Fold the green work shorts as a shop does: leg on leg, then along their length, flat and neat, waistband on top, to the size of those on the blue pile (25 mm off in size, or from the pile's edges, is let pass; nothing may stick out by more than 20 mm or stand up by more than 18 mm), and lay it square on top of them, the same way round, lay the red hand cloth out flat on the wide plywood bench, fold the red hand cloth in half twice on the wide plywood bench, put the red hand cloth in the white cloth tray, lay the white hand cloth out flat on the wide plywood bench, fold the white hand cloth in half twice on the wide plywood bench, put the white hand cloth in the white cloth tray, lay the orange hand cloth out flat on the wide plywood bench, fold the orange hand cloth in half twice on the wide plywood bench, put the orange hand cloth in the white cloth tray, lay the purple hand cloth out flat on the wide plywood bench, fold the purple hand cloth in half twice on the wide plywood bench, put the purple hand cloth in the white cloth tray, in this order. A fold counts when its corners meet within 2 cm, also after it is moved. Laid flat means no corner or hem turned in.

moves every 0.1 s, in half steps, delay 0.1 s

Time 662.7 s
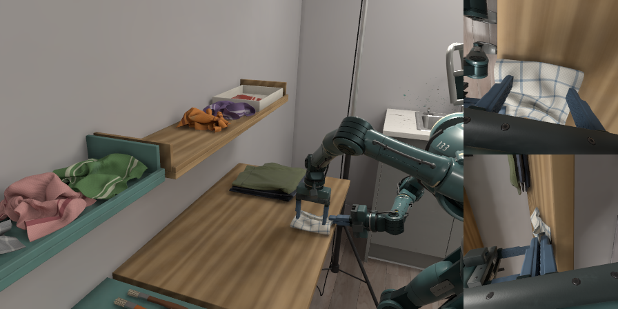C520 R590675559412517544522598505003e680664597 L570672548500600500410500544083e579575487

L495512491
L495510489
L495508489
L495508489
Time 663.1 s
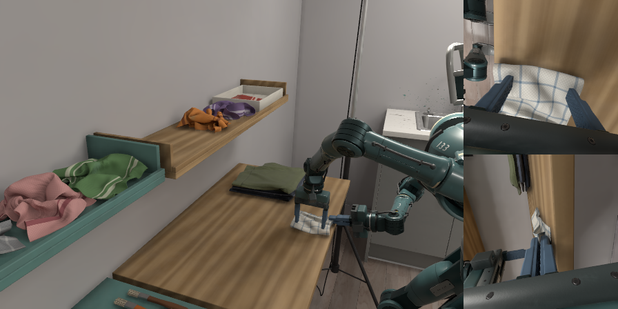C520 R590675559412517544522598505003e680664597 L569674546500600500410500544083e578576486

L497506491
L497504494
hold
hold
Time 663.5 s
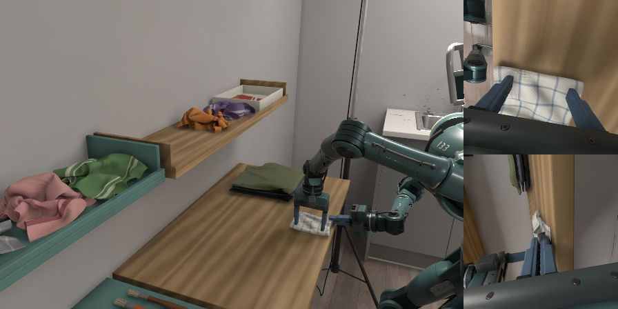C520 R590675559412517544522598505003e680664597 L568676544500600500410500544083e577576485

hold
L499500499
L499502496
L496502493
L495502491
L493502490
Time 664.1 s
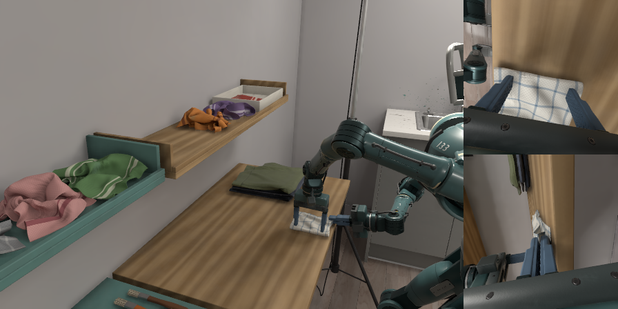C520 R590675559412517544522598505003e680664597 L568676543500600500410500544083e577576484

L495502491
L496502493e491510484
L497500494e489514483
L499502496e495508491
